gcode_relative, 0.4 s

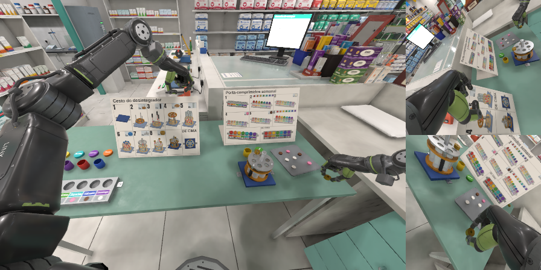R 518 -444 48, 0 0 -100, 75 67 0, 9, tips 15 29 124, 15 62 125, 6 45 64, -10 41 58, -22 42 52. L 604 199 321, 0 0 -100, -64 77 0, 16, tips 17 -25 107, 17 -69 108, 7 -44 74, -10 -41 66, -21 -39 60. Base. Camera 108 14 552, 74 14 -65, 19 -98 0

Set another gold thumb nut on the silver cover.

T1 G91 G1 X-9.4 Y85.3 Z38.4 A0.2 B0.2 C-9.2 S0.0
T1 M100 (middle) 0.1 0.0 -1.5
T2 G91 G1 X-0.3 Y0.2 Z0.2 A0.0 B0.0 C0.0 S16.4
